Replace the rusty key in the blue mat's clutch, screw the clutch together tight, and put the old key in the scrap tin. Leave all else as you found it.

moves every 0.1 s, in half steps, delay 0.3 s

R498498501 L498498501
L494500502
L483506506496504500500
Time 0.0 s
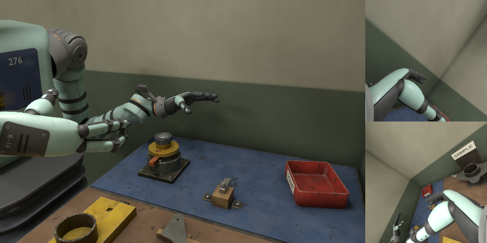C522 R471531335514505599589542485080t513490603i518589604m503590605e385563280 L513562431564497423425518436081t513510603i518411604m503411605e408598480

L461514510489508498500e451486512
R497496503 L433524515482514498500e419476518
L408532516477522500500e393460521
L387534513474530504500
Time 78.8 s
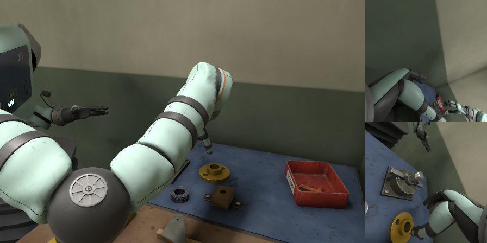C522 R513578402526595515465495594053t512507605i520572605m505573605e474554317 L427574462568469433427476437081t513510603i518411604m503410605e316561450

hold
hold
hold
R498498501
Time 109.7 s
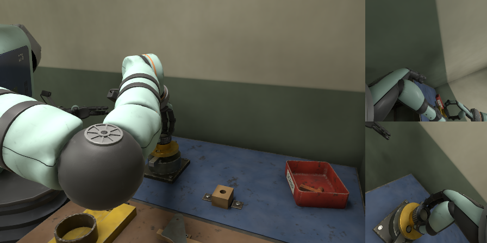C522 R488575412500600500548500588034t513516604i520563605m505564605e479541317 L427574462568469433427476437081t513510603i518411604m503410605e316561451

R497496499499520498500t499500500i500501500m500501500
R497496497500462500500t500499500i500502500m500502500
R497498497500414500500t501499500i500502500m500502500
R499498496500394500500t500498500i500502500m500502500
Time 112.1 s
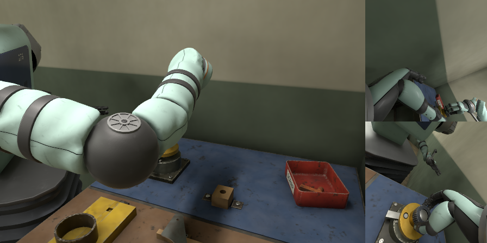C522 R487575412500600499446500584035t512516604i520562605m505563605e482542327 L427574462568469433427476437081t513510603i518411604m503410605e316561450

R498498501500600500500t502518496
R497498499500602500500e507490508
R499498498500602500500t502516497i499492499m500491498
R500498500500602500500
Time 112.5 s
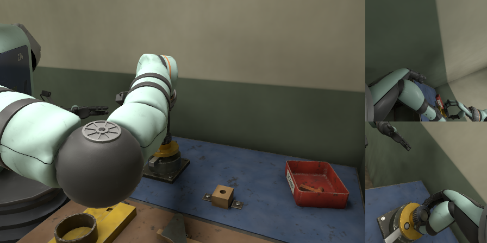C522 R487575412500600499519501598034t512516604i520563605m505564605e479540317 L427574462568469433427476437081t513510603i518411604m503410605e316561451

R497498499499602498500t502514497i499493498m499492498
R497496499499594498500t501510498i499495499m499494499
R499496498499562498500t500503500i500498500m500498500
R499498498498520501500t499500500i500501500m501500500
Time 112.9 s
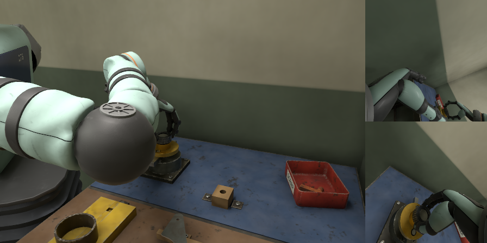C522 R487575412499600500582500558035t513516604i521563606m506564605e482537323 L427574462568469433427476437081t513510603i518411604m503410605e316561451

R497498497498466501500t500499500m501502500
R497498497500420500500t500499500i500502500m500502500
R499498496500402500500t500498500i500503500m500503500
R499496498500398500500t500495500i500505500m500505500
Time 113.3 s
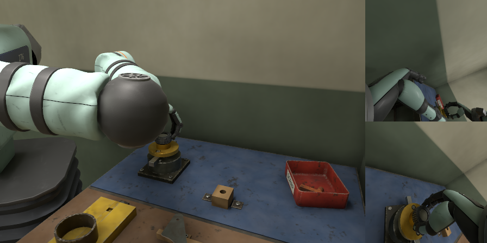C522 R487575412500600500596500529037t513515605i521564605m506565606e485531334 L427574462568469433427475437081t513510603i518411604m503410605e316561450

R498496501503398501500t500496500
R498496501503400501500i499502500m500501500e486514473
R500496500502400499500
R500496500503400501500i500499500
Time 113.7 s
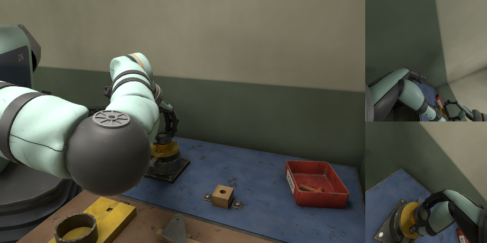C522 R487576412500600499552501585044t513512605i521568605m506569606e481538320 L427574462568469433427476437081t513510603i518411604m503410605e316561451

R501496502501398502500i500499500e512512538
R501496502500398500500t500503500i500497500m500497500
R496496501500398500500t500505500i500495500m500494500
R496496501502406499500i500495500
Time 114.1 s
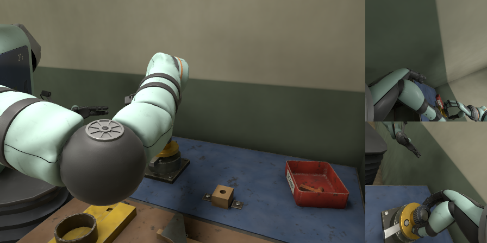C522 R488576412500600500479500598047t513510605i520569605m506569606e479540318 L427574462568469433427476437081t513510603i518411604m503410605e316561451

R496496500502438499500t500505500i500495500m500494500
R497496499500482500500t499500500i500499500m500499500
R497496499497540499500t500508499i499497500m500496499
R497498499497588499500t500517496i499493498m499493497
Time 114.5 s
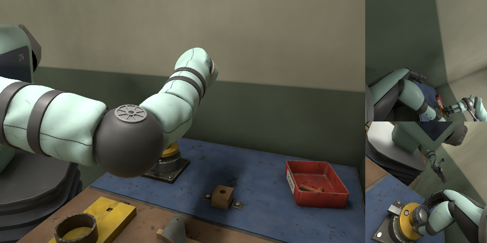C522 R488576412499600501420499560038t513513605i520564605m506564606e483540331 L428574462568469433427475437081t513510603i518411604m503410605e316561450

R497498499500606500500t502522494i499490498m499489496
R499496498502610499500t502521495e480496435
R497496499502610499500t502522495i499489498m500488497
R497496499502610499500t502520495
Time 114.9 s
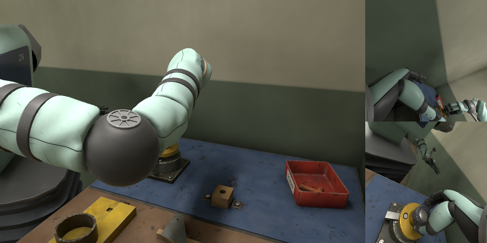C522 R488576412500600499449501586035t512515604i520563605m505563605e482540327 L427574462568469433427476437081t513510603i518411604m503410605e316561450

R497496499500610500500e501488497
R497496499500612500500t502517496i499490498m499489497
R497496499501612497500t502516497i499491499
R497496499501604497500t502511498i499493499m500493498
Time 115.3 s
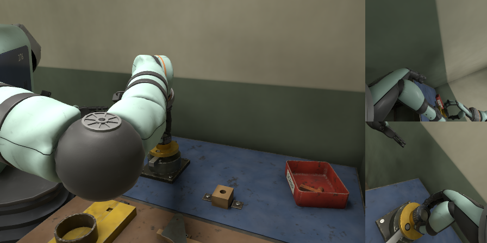C522 R487576412500600499529501596034t512516604i520563605m506564605e479537316 L427574462568469433427476437081t513510603i518411604m503410605e316561450

R497496499501566497500t500504500i500498500m500497500
R497496499499520498500t499500500i500501500m501500500
R497498499498462501500t500499500m500501500
R497498497500414500500t500499500i500502500m500502500
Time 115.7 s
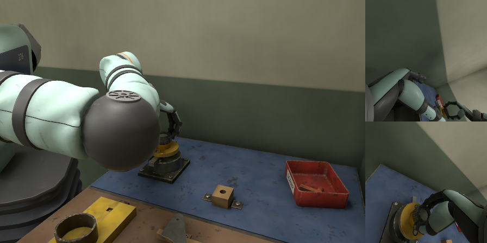C522 R487576412500600500587500549035t513516604i520563605m505564605e483534326 L427574462568469433427475437081t513510603i518411604m503410605e316561450

R499496496502394499500t500498500i500502500m500503500
R499496498502390499500t499495500i500504500m500504500
R500498500500388500500t500496500i499504500
R501496502500390500500i499503500m500501500e501514508
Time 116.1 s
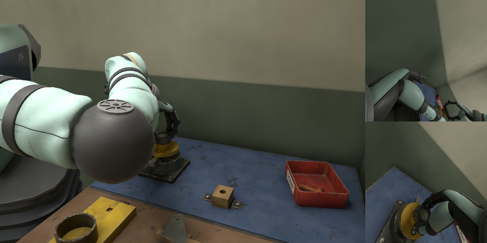C522 R487576412500600499563501577040t513514605i521566606m506567606e481536322 L427574462568469433427476437081t513510603i518411604m503410605e316561450

R501496502503390501500i499500500
R500496500503390501500t500504500i500497500m500496500
R498496501501390502500t500505500i500496500m500494500
R496496501500396500500t500505500i500495500m500494499
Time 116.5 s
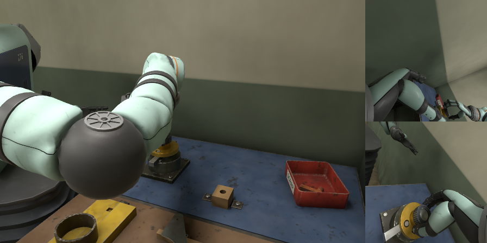C522 R487576412500600499486501599046t512510605i520569606m506569606e480538318 L427574462568469433427476437081t513510603i518411604m503410605e316561451

R496496501500432500500t500504500i500495500m500495499
R496496500500480500500i500499500m500497499
R497496497499540498500t500511498i500496499m500495498
R499498496499586498500t501518496i499493499m500492498
